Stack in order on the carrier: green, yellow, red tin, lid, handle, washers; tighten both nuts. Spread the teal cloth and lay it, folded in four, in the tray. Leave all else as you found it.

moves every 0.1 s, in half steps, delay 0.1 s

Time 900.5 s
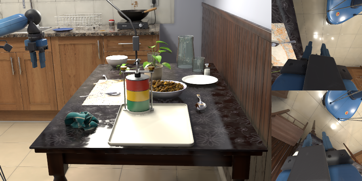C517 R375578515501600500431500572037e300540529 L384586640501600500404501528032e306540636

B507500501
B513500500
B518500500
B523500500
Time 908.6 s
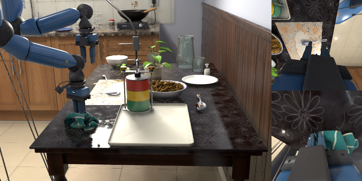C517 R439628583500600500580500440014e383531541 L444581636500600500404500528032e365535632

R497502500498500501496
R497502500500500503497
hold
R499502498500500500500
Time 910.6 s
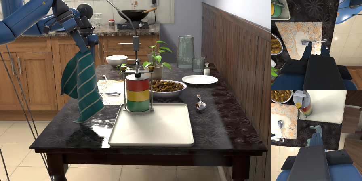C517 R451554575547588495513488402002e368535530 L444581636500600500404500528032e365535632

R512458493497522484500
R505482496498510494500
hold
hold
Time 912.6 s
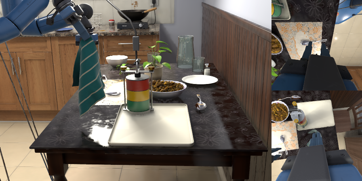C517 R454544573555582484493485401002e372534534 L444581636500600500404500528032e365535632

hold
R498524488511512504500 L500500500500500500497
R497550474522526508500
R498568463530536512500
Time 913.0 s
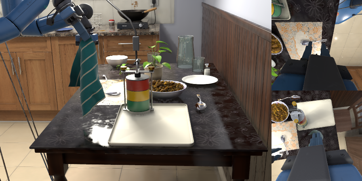C517 R454546572553583485490488401002e371534533 L444581636500600500404500528032e365535632

R497578458536540512500 L501500494
R496580457538542515500 L501508473500496500500
R496580457538542515500 L503516446500492500500
R496578454534540513500 L504524422500490500500
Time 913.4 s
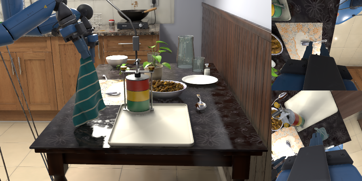C517 R454563564541591493461510408002e366535527 L445582634500600500404500526029e365535632

R495574450530534512500 L505528408500488500500
R496572444522524508500 L506530402500486500500
R495570440514516507500 L506530402500488500500
R493566438511512507500 L505530405498488501500
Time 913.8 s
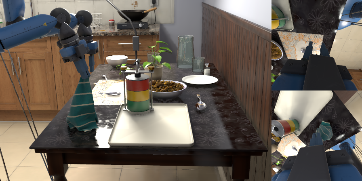C517 R453579553532595505438525425002e360535524 L446588615500600501402500518029e368535632

R495564437511510507500 L505528411497486500500
R495564437511510507500 L503522428497490500500
R494564435511510507500 L502516449498492501500
R494564435511510507500 L503506472
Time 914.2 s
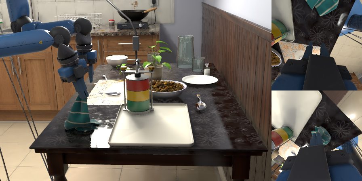C517 R452594539527596511431527433002e357535524 L447594596500600501400500509029e374535630

R495564437508510506500
R495562437508512506500 L500500500
R495558440509510505500
R495546453507508505500
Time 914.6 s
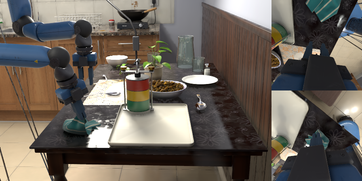C517 R451609525523596517424529442002e360535525 L447595592499600500400499507029e376535629

R498532466504506505500
R499516483
hold
R500498500500500500500
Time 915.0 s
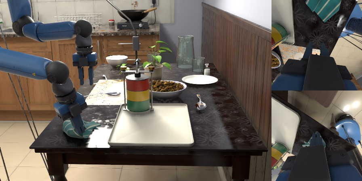C517 R450616517521596520421529446002e364535524 L447595592499600500400499507029e376535629

hold
hold
hold
L507516477502514499500
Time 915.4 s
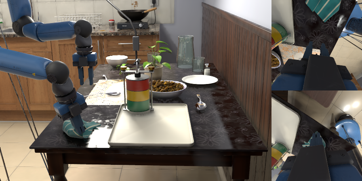C517 R450616517521596520421529446002e364535524 L447595593499600500400499507029e376535629

L515534452502530499500
L522546433499538498500
L525552423499542498500
L525554420500544500500
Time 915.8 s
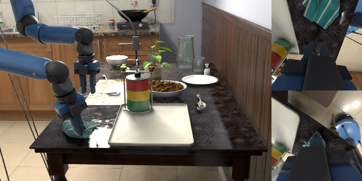C517 R450616517521596520421529446002e364535524 L451603581500600500404500529029e382534624

L523552424499542498500
L517542439497536500500
L512530454497528500500
L507514477499514498500
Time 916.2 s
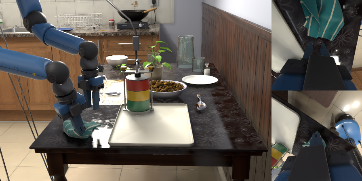C517 R450616517521596520421529446002e364535524 L455614566500600500417500556029e394530614

hold
L498500501
L498500501500500500500
L500500500
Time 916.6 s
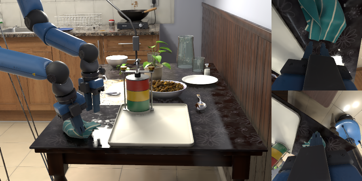C517 R450616517521596520421529446002e364535524 L456615565501600500419501559029e396529611

hold
L501504502
L505524506
L509542511
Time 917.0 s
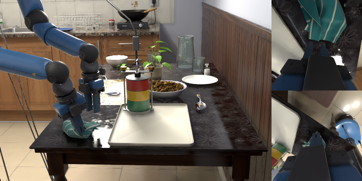C517 R450616517521596520421529446002e364535524 L456616565500600500419500559029e396529611

L508546509
L507540505
L504534502
L500530500
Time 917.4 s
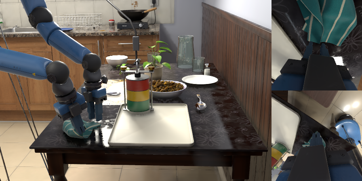C517 R450616517521596520421529446002e364535524 L457626567500600500419500559029e402526608

L500518500
hold
hold
hold
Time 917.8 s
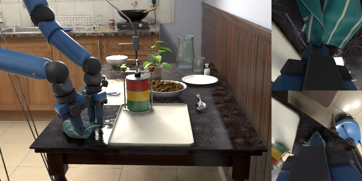C517 R450616517521596520421529446002e364535524 L458628566501600500419501559029e405524606

L497504503
L497504503500500500492
hold
hold
hold
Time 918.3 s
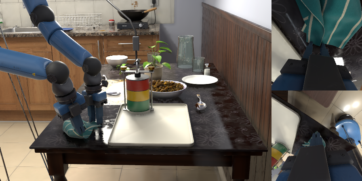C517 R450616517521596520421529446002e364535524 L458628566501600499419501559029e404524606

L497504503501500502492
hold
L498504501501500502494
hold
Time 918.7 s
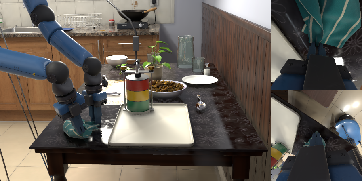C517 R450616517521596520421529446002e364535524 L458628566500600499419501559014e405524606

L497504503502500499497
hold
hold
hold
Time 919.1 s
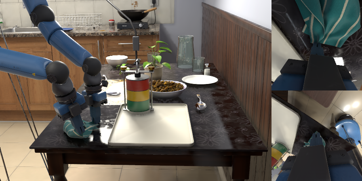C517 R450616517521596520421529446002e364535524 L458628566501600499419501559003e404524606

L497494500501500502497
L496466495
L497440487
L495438488
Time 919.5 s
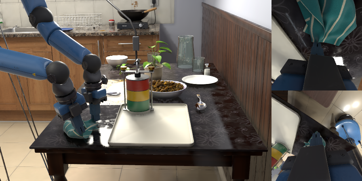C517 R450616517521596520421529446002e364535524 L457623565501600500419501559002e402525607

L495452491
L498474494
hold
hold
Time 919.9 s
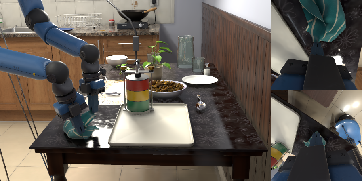C517 R450616517521596520421529446002e364535524 L457615564501600500419500559002e398528610

hold
hold
hold
hold
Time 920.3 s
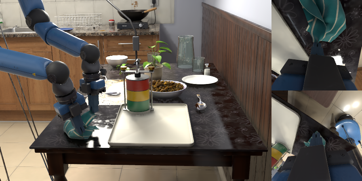C517 R450616517521596520421529446002e364535524 L457615564500600500419500559002e398528610

R511472504498508501500 L510472510500494500500
R524442511497518505500 L524442519500488500500
R532420517495524509500 L531420529500480500500
R538408521493528511500 L535410536501476502500
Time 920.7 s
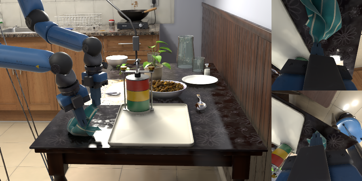C517 R454608518520597516416526453002e364535524 L460607566501600500416501554002e397528612

R542404523492530512500 L539406538501476502500
R545406523495530512500 L543406540501476502500
R550408524495530512500 L545408543501474502500
R554412525496532514500 L550412545500474500500
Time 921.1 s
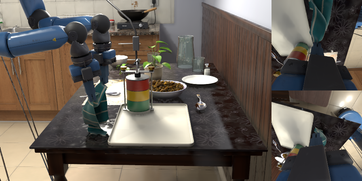C517 R463587523515599507405516472002e373535524 L469586575501600500407501537002e399529615

R556418527495536517500 L553418549500470500500
R556426527495540517500 L553428549501466502500
R549440525497536515500 L545442543501470502500
R536456519499526511500 L532458533500478500500
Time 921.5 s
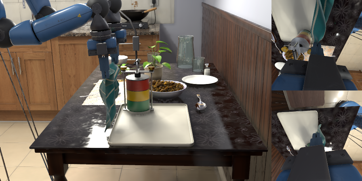C517 R475569529504600501400504499002e392530525 L480569585500600500401500515002e406526616

R519478510499514506500 L517478517
R504492502
hold
hold
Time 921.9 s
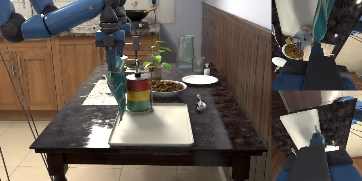C517 R479565531500600500400500508002e401526527 L484565588500600500400500508002e410524616

hold
hold
R501502502
R501502502
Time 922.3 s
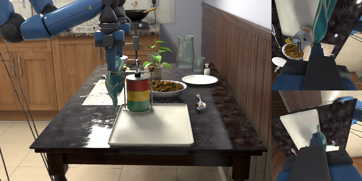C517 R479565531500600500400500508002e401526527 L483565588500600500400501508002e410524616

hold
hold
hold
hold
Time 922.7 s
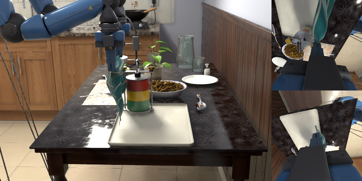C517 R479566531500600500400500508002e401526527 L483565588500600500400501508002e410524616

hold
hold
hold
hold
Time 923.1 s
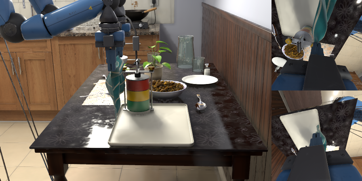C517 R479566531500600500400500508002e401526527 L483565588500600500400500508002e410524616

hold
hold
hold
hold
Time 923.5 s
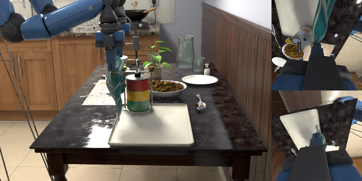C517 R479566531500600500400500508002e401526527 L483565588500600500400501508002e410524616

hold
hold
hold
hold
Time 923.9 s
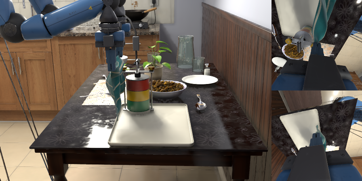C517 R479566531500600500400500508002e401526527 L483565588500600500400500508002e410524616

hold
hold
hold
hold
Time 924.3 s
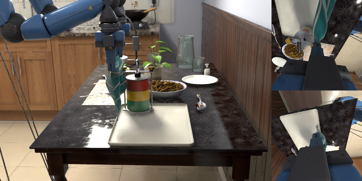C517 R479566531500600500400500508002e401526527 L483565588500600500400501508002e410524616

hold
hold
hold
R491510505 L476522502500498500500
R479522509500500497500 L453546505500498497500
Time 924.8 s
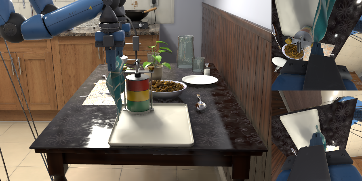C517 R479566531500600500400500508002e401526527 L483565588500600500400500508002e410524616

R462530510499500493500 L443570506501498494500
R451532509500500490500 L441584504500498490500
R442534508500500487500 L444590504498500488500
R438538507500500487500 L448588503498500488500
